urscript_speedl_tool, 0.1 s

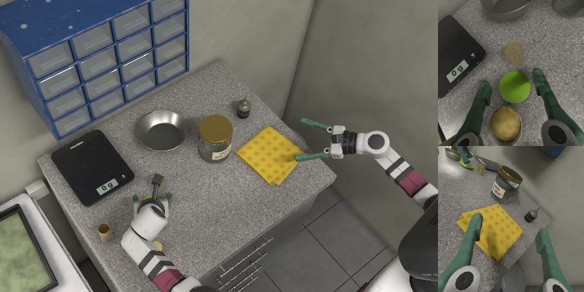R 300 1164 767, -91 33 26, 18 -24 95, 100. L -124 1224 592, -7 77 64, 99 0 11, 78. Camera 1268, 4 84 53, 100 -5 0

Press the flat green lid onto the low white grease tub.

speedl(in_tool([0.000, 0.000, 0.000, 0.00, 0.00, 0.00]), a=5) # right
rq_move(0) # right
speedl(in_tool([-0.041, 0.009, 0.046, 0.00, 0.00, 0.00]), a=5) # left
rq_move(56) # left
